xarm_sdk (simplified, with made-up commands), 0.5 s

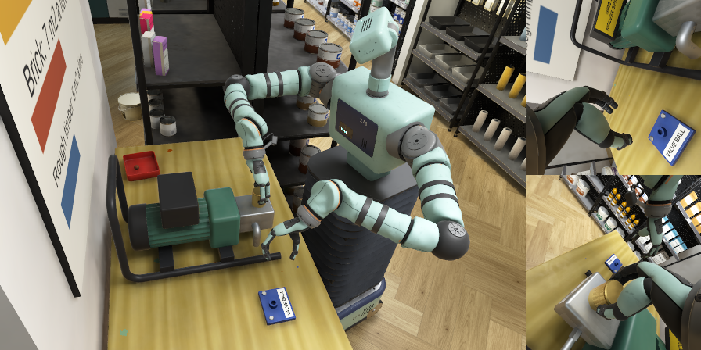R 482 26 174, 1 -5 -100, 23 97 -5, 37, tips 13 15 105, 21 64 105, 5 65 105. L 554 247 174, 24 29 -93, -88 46 -8, 49, tips 12 -8 104, 20 -70 105, 5 -70 105. Base. Camera 982 738 963, -45 -63 -63, -85 53 7
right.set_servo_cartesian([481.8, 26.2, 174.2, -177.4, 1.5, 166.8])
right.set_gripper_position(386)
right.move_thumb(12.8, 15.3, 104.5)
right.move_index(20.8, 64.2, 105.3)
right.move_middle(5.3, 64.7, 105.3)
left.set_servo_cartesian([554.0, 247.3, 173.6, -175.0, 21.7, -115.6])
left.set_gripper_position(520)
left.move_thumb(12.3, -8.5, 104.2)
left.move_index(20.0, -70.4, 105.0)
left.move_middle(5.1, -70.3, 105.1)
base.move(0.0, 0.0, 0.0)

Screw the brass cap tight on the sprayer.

right.set_servo_cartesian([480.8, 26.7, 173.3, -177.5, 1.0, 106.1])
right.set_gripper_position(229)
right.move_thumb(13.8, 33.7, 100.3)
right.move_index(19.2, 53.2, 103.2)
right.move_middle(4.5, 53.5, 102.2)
left.set_servo_cartesian([554.1, 247.0, 173.6, -175.1, 21.8, -115.6])
left.move_thumb(12.4, -9.0, 104.2)
left.move_index(20.0, -70.3, 105.0)
left.move_middle(5.1, -69.8, 105.1)
base.move(0.0, -0.1, 0.0)
